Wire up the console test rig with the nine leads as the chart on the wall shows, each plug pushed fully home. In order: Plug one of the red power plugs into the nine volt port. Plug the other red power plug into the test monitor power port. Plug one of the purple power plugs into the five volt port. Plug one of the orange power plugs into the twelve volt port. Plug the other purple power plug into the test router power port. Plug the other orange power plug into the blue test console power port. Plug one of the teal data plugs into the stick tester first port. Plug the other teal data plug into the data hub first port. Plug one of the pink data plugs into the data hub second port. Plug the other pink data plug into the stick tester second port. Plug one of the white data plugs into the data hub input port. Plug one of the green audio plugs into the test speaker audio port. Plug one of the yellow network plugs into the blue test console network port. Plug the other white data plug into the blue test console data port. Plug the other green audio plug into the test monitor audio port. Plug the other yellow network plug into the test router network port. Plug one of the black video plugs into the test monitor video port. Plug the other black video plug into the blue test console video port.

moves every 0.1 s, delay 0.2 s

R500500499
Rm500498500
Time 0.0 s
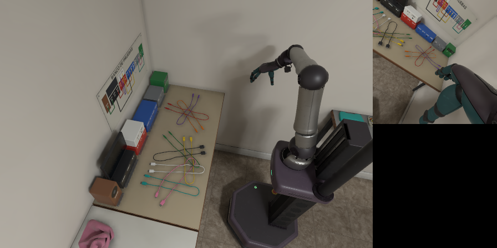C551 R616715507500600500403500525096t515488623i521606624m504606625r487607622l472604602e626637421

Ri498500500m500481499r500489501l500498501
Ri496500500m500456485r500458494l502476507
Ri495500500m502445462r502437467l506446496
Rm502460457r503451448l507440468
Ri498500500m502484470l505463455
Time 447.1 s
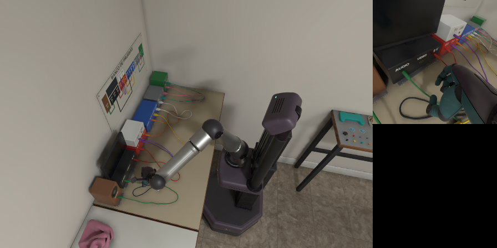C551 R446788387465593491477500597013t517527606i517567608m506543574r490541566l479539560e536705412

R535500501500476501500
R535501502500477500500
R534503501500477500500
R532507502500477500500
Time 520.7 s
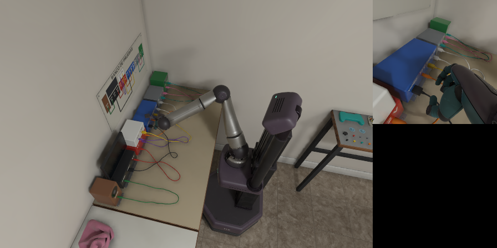C551 R456785484459591510519497598015t517526606i517568608m507543574r490541565l479539558e552706472

R509495499t499490501i498511500e506516525
R526486496500501500500t499484510i498520514e522500511
R543477493500502500500t499480516i498524517e539484496
R554471490500503500500t502483515e551473484
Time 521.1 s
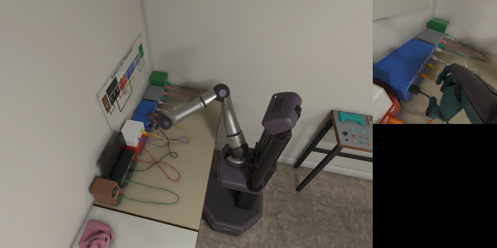C551 R458784483460591510519497598023t516520607i516574609m507543574r490540566l478539559e553711480

R558470489500503500500t501490508e556472478
R558470489500503500500t500497502e559475475
R557471489500503499500t498498501i500500501e558484482
R555472490500503499500t498498500e555493491
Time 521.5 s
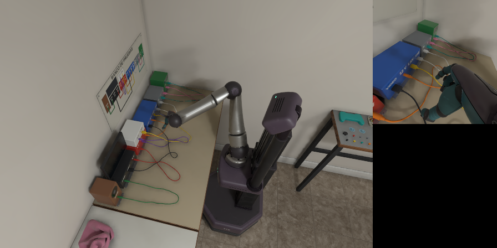C551 R474775481459591511522497598053t517501624i515594625m507543574r490540566l478539559e568705478

R550475491
R542479493
R531484495500501500500
R518490497
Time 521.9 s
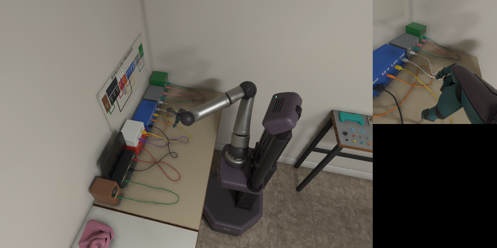C551 R491767478460591513524497597055t515499624i515595626m507543574r490540566l478539559e586701474

hold
R503499499
hold
hold
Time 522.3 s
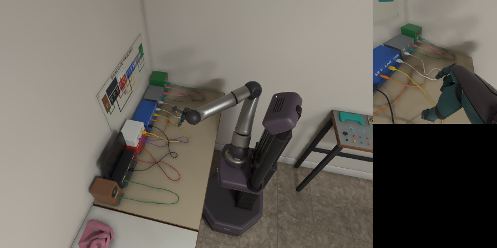C551 R497763477460591513525497597055t515499624i515595626m507543574r490540566l478539559e593703476

hold
hold
R500499500
hold
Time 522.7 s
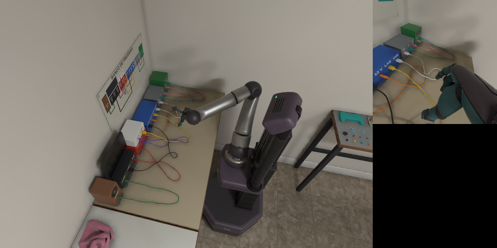C551 R498764477460591513525497597055t515499624i515595626m507543574r490540566l478539559e593703476

hold
hold
hold
hold
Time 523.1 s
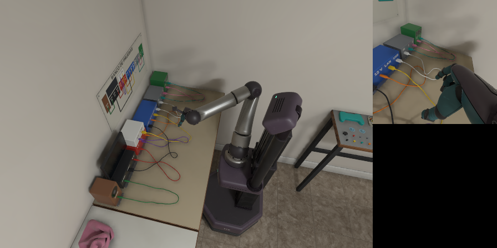C551 R498764477460591513525497597055t515499624i515595626m507543574r490540566l478539559e593703476

done
